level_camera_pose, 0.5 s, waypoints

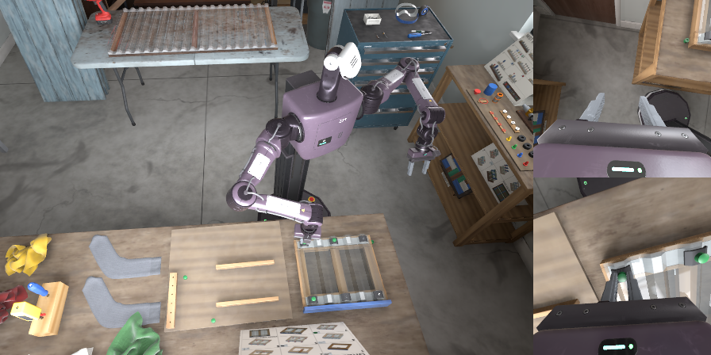R 192 1331 587, 0 100 0, 100 0 -10, 16. L 730 1200 885, 6 93 -37, -99 1 -14, 62. Base. Camera 1404, 1 82 58, 100 -2 0
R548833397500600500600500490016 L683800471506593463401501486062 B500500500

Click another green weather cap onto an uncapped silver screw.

R548832397500600500600500490031
